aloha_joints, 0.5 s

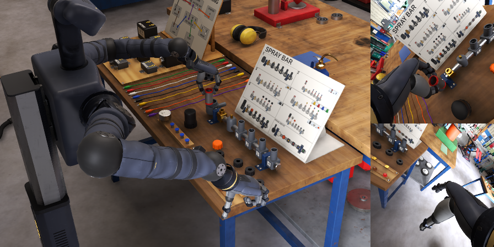R joints 43 124 -68 130 83 -24 20, 335 -470 1021, 0 0 -100, 100 1 0, 96, tips 15 -12 123, 24 105 124, 6 106 125, -10 40 66, -22 39 59. L joints 62 46 -63 106 49 -71 42, 585 176 998, 2 -1 -100, -97 23 -2, 24, tips 16 -26 124, 24 -65 125, 6 -64 125, -10 -42 58, -22 -41 52. Torso joints 742. Base. Camera -232 -1348 1985, 35 76 -55, 89 -45 -5
[1.085, 0.811, -1.098, 1.855, 0.847, -1.247, 0.735, 0.25, 0.016, -0.026, 0.124, 0.024, -0.065, 0.125, 0.006, -0.064, 0.125, -0.010, -0.042, 0.058, -0.022, -0.041, 0.052, 0.750, 2.157, -1.195, 2.269, 1.456, -0.412, 0.347, 1.00, 0.015, -0.012, 0.123, 0.024, 0.105, 0.124, 0.006, 0.106, 0.125, -0.010, 0.040, 0.066, -0.022, 0.039, 0.059, 0.742, 0.000, 0.000, 0.000]

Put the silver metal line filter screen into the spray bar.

[1.092, 0.821, -1.084, 1.726, 0.915, -1.168, 0.588, 0.09, 0.016, -0.034, 0.122, 0.023, -0.061, 0.125, 0.006, -0.059, 0.124, -0.010, -0.043, 0.057, -0.022, -0.041, 0.051, 0.750, 2.157, -1.195, 2.270, 1.454, -0.413, 0.348, 1.00, 0.015, -0.012, 0.123, 0.023, 0.106, 0.124, 0.006, 0.106, 0.125, -0.010, 0.040, 0.066, -0.022, 0.039, 0.059, 0.742, 0.000, 0.000, 0.000]
